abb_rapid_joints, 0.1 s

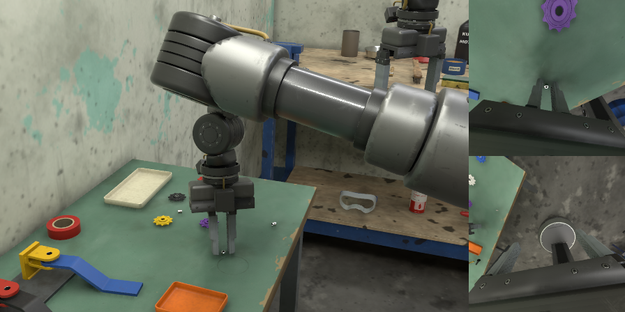R joints 137 -8 -110 87 -64 48 -172, 455 47 266, 0 0 -100, 0 -100 0, 110. L joints 109 43 -128 95 -75 19 121, 485 404 15, -22 6 -97, -27 -96 0, 18. Torso joints 623. Camera -227 740 523, 82 -41 -39, -44 -90 1
T_ROB_R: MoveAbsJ [136.9,-7.7,-110.2,87.3,-64.2,47.6,-172.3], vmax, fine, tool0;
T_ROB_R: g_MoveTo 110.0;
T_ROB_L: MoveAbsJ [108.8,42.6,-127.8,94.9,-75.3,18.8,121.4], vmax, fine, tool0;
T_ROB_L: g_MoveTo 17.6;
Set_torso [623.3];

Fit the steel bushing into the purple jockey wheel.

T_ROB_R: MoveAbsJ [137.0,-7.8,-110.1,87.4,-64.3,47.6,-172.2], vmax, fine, tool0;
T_ROB_L: MoveAbsJ [110.3,49.0,-125.8,102.7,-71.5,11.5,124.6], vmax, fine, tool0;
